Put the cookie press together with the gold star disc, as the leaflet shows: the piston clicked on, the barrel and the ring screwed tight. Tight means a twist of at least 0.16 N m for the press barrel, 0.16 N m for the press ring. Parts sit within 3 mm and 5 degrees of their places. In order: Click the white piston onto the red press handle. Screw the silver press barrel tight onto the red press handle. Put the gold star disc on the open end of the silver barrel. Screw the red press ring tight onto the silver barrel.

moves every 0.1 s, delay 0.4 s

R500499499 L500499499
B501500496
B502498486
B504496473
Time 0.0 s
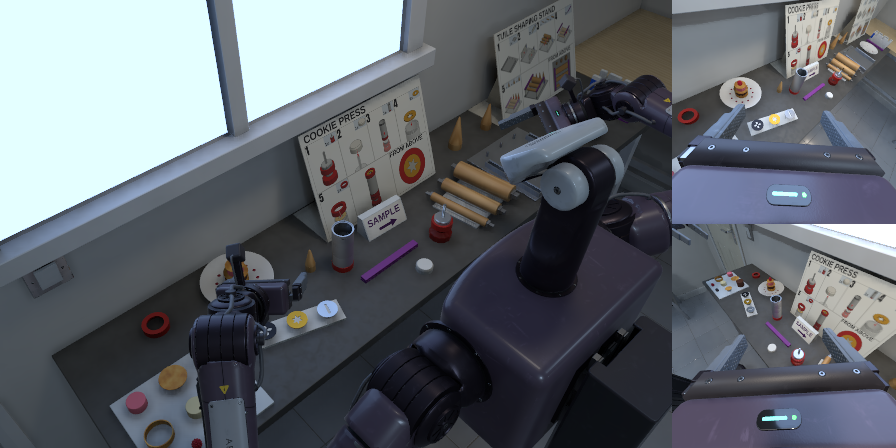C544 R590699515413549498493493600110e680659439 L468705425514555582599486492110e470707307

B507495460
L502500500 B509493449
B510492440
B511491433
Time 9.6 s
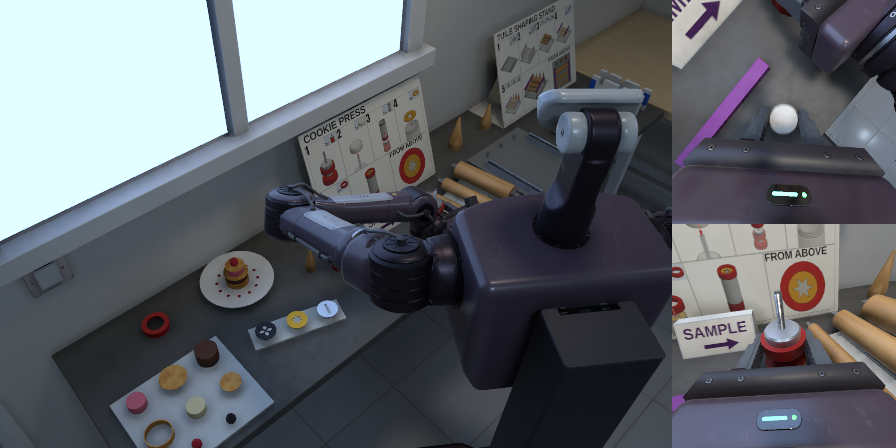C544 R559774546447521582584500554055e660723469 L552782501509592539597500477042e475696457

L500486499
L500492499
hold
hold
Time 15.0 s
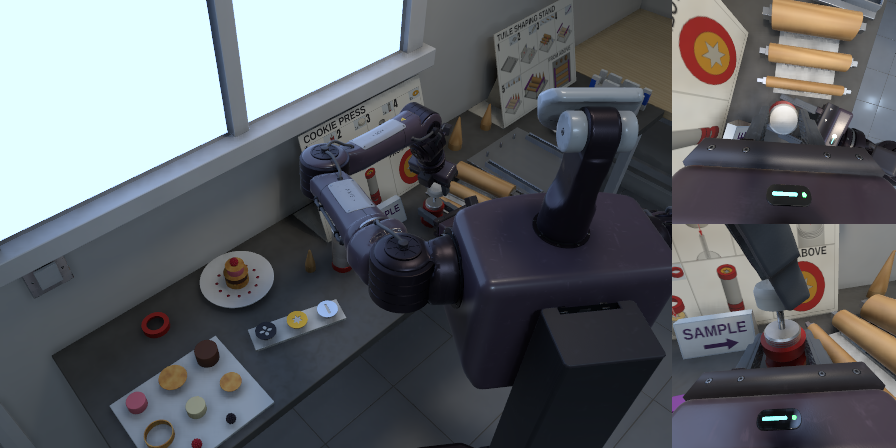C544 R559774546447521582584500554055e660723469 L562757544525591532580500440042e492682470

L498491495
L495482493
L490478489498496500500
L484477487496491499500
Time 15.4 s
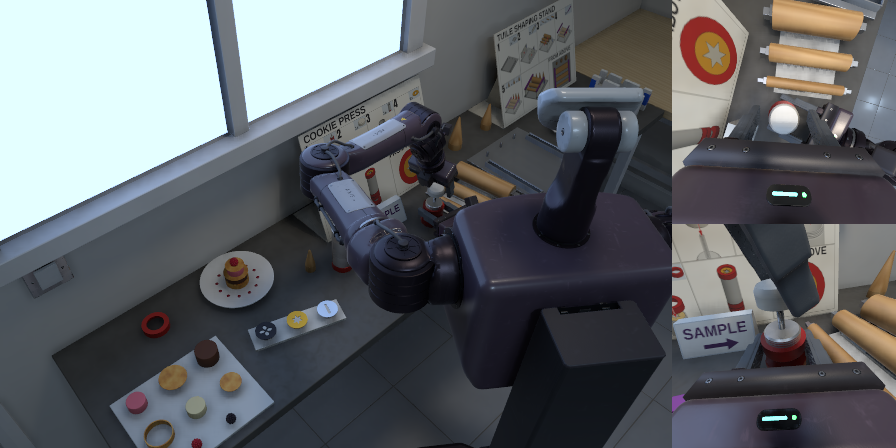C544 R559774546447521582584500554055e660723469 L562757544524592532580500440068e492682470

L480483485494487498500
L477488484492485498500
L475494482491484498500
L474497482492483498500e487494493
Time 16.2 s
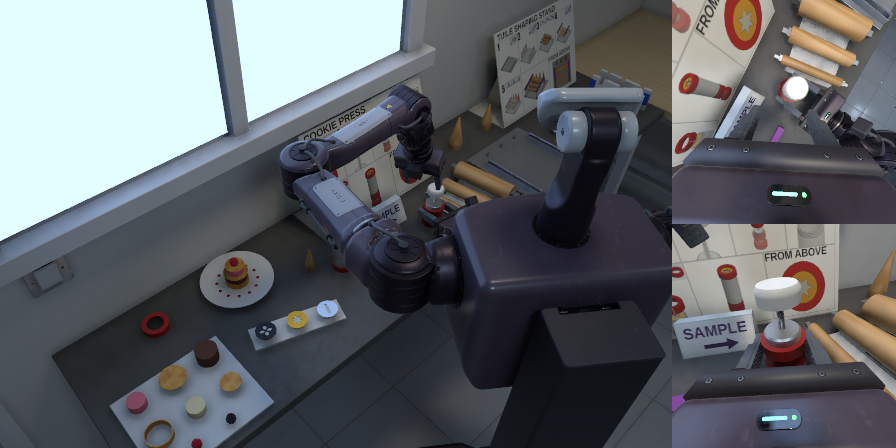C544 R559774546447521582584500554055e660723469 L550745534520594527592491462068e482678465

L474499482493482500500e490483490
L474500481493482500500e492482490
L474500482493483501500e493483490
L474499482494483501500e494484490
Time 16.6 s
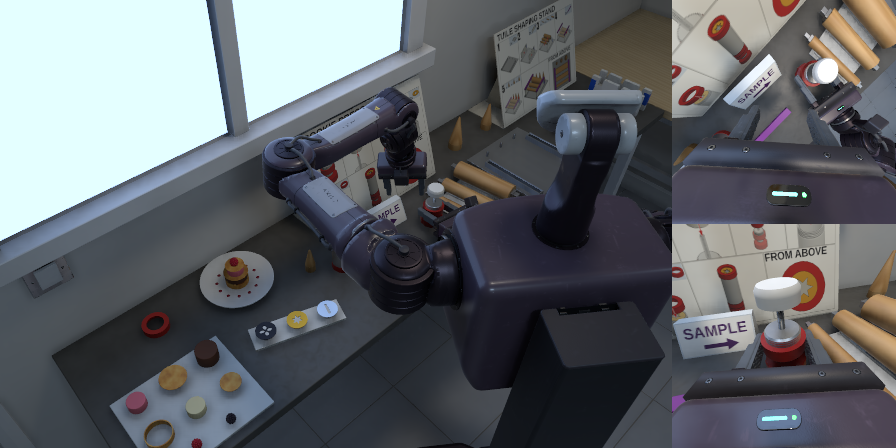C544 R559774546447521582584500554055e660724469 L538745527515597521598487489068e475671460

L474499482494482501500e493486489
L474500482494482501500e494489490
L474500482495483502500e494491490
L474499482495483502500e493496490
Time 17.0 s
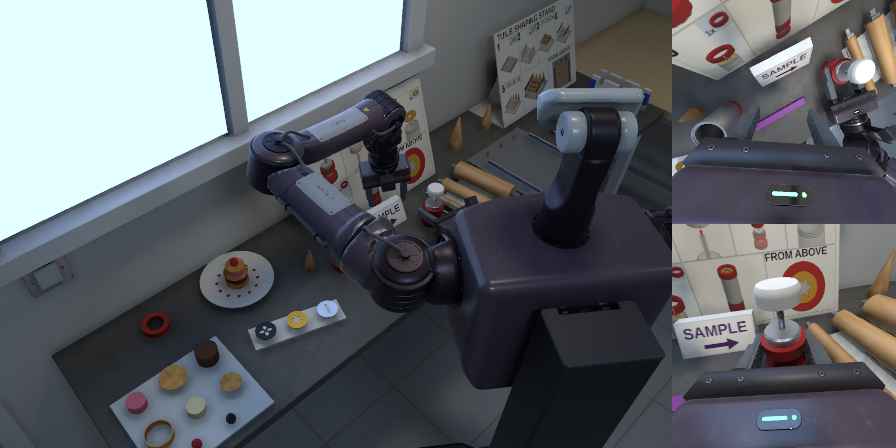C544 R559774546447521582584500554055e660723469 L526745519510598514598487517075e471664455

L475499482495483502500e493499491
L476500483495483503500e496493492
L480499486496486502500e498493494
L485499489497489502500
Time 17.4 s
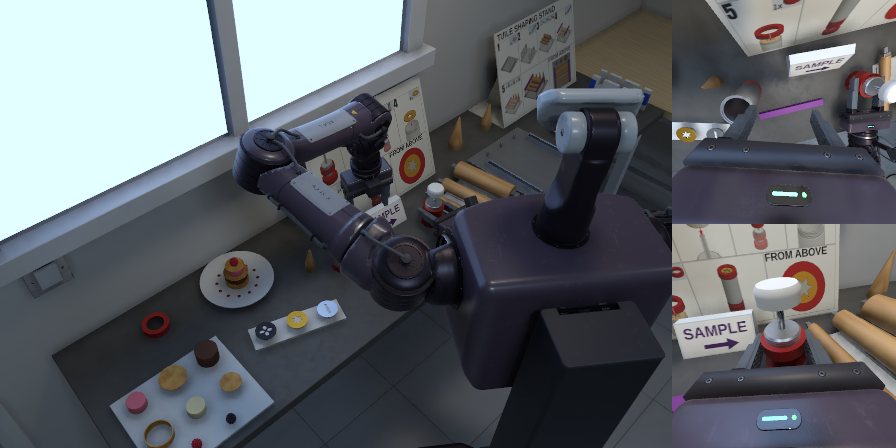C544 R559774546447521582584500554055e660723469 L514746511506600508589491544078e466658449

L490499492498493502500
L494499495499496501500
L498499497
hold
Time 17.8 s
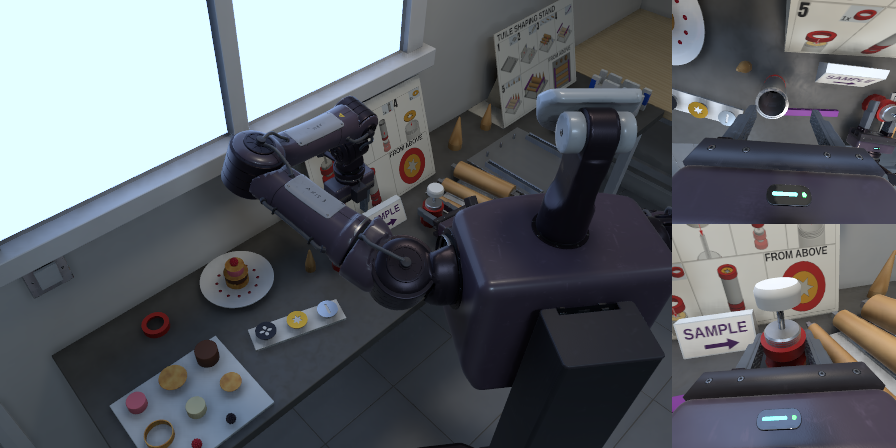C544 R558774546447521582584500554055e660723469 L504746504502600502576497565078e463656443

hold
L501508499
L501518499
L502527499
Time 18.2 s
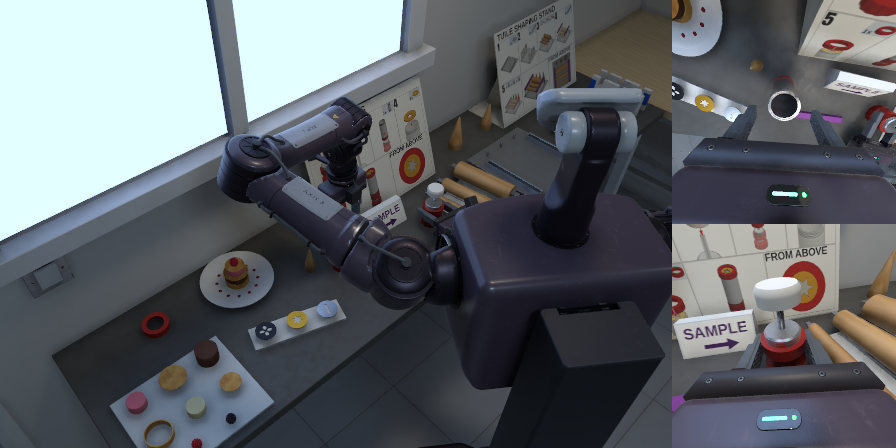C544 R558774546447521582584500554055e660723469 L500746502500600500571500571078e462656442

L502530500
L501526499
L501519499
L501509499
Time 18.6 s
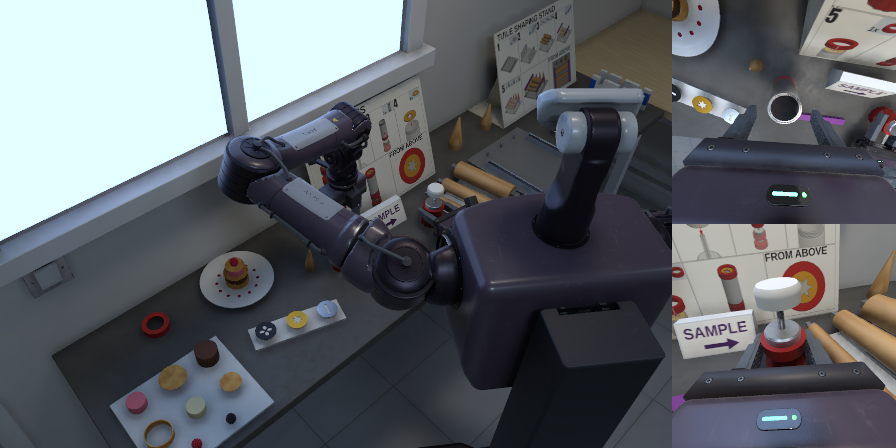C544 R559774546447521582584500554055e659723469 L500750502500600500571500571078e462658443

L501502498
hold
L501499499500500500465
hold
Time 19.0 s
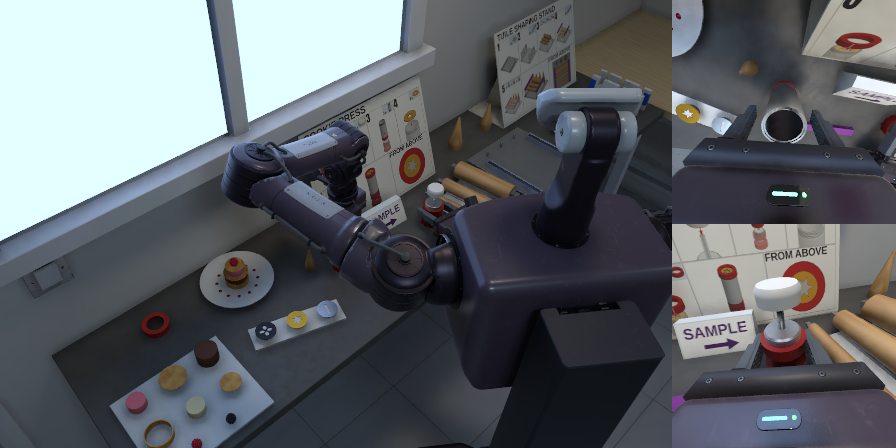C544 R559774546447521582584500554055e660723469 L501761502500600500571500571078e463663445

hold
hold
hold
hold
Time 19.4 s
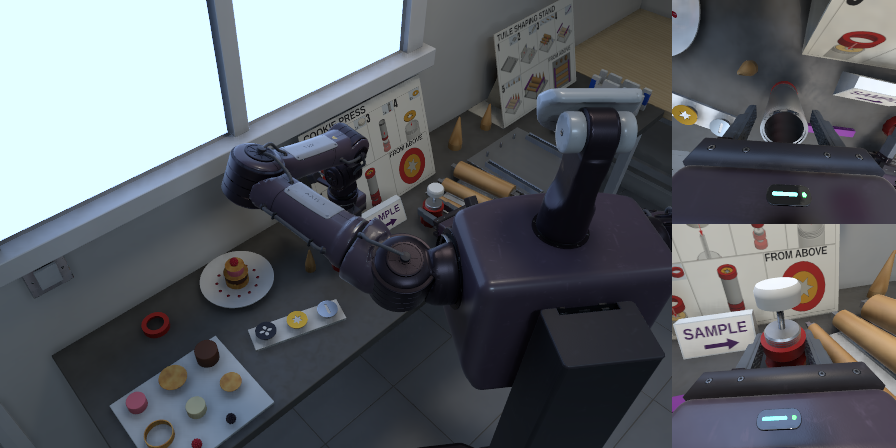C544 R559774546447521582584500554055e660723469 L501762502500600500571500571078e463663445

L501498499
L501493499
L501486499
L501480499e502490499
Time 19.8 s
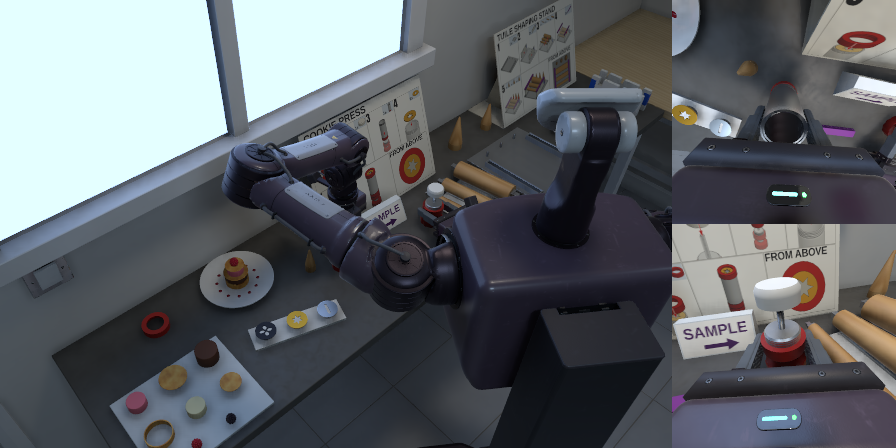C544 R559774546447521582584500554055e660723469 L501762502500600500571500571054e463663445

L501477499
L501479498
L501485499
L501492499
